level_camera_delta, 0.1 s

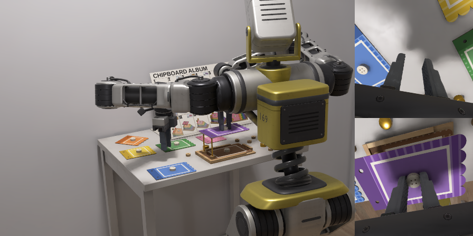R 149 545 1682, 0 100 0, 90 0 43, 20. L -75 596 1654, 0 100 0, 37 0 93, 29. Base. Camera 653, -2 29 96, 100 5 0

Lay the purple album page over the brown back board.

R498505500500500500480 B500500500
